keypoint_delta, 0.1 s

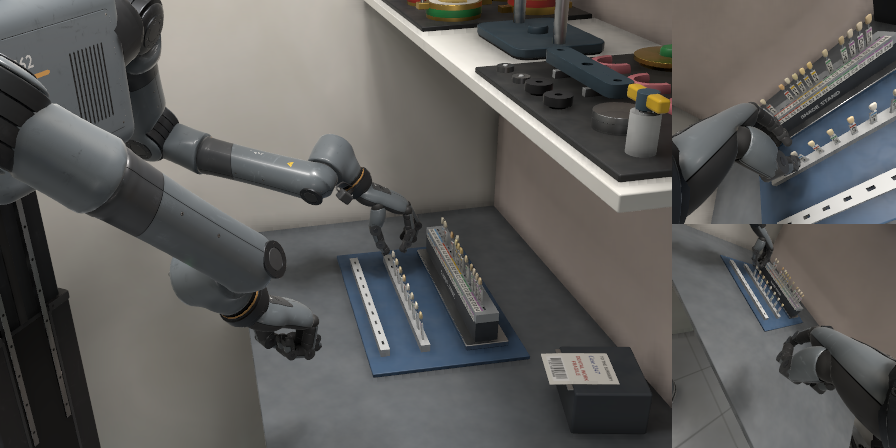R -94 647 882, 1 100 0, 78 0 62, 0, tips 36 77 95, 30 110 121, 6 41 65, -13 37 59. L 86 719 1363, 5 100 1, -98 5 -20, 24, tips 23 -29 124, 25 -64 125, 6 -76 125, -15 -76 121. Base. Camera 804, -2 44 90, 100 4 0

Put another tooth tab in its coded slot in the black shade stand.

R500500500i500500500m500500500r500500500 L501521500t500500500i500500500m500500500r500500500 B500500500
